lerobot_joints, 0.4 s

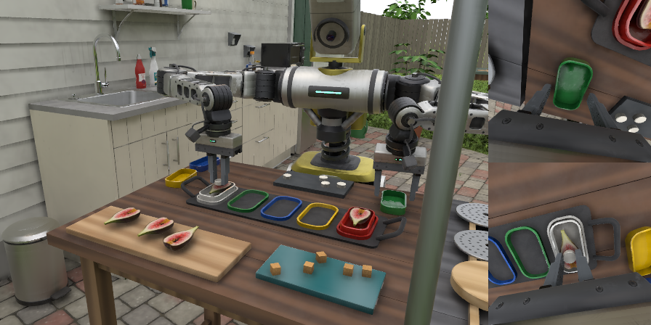R joints 97 51 -96 112 94 -88 64, 409 -202 50, 0 0 -100, -7 -100 0, 22. L joints 80 63 -81 132 99 -97 72, 281 216 35, -21 -1 -98, 5 -100 0, 70. Torso joints 353. Base. Camera 1248 250 407, -86 -39 -31, -41 91 0
{"right_j1.pos": 97.1, "right_j2.pos": 51.5, "right_j3.pos": -96.3, "right_j4.pos": 112.1, "right_j5.pos": 94.0, "right_j6.pos": -87.7, "right_j7.pos": 64.1, "right_grip.pos": 20, "left_j1.pos": 80.4, "left_j2.pos": 63.2, "left_j3.pos": -81.0, "left_j4.pos": 132.1, "left_j5.pos": 98.6, "left_j6.pos": -96.9, "left_j7.pos": 72.5, "left_grip.pos": 63, "t1.pos": 352.7, "forward.pos": 0.0, "left.pos": 0.0, "turn_left.pos": 0.0}

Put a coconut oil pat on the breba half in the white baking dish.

{"right_j1.pos": 96.3, "right_j2.pos": 51.5, "right_j3.pos": -96.6, "right_j4.pos": 112.1, "right_j5.pos": 93.2, "right_j6.pos": -87.0, "right_j7.pos": 64.2, "right_grip.pos": 34, "left_j1.pos": 79.0, "left_j2.pos": 63.2, "left_j3.pos": -81.9, "left_j4.pos": 132.0, "left_j5.pos": 96.6, "left_j6.pos": -95.8, "left_j7.pos": 71.9, "left_grip.pos": 50, "t1.pos": 352.8, "forward.pos": 0.0, "left.pos": 0.0, "turn_left.pos": 0.0}
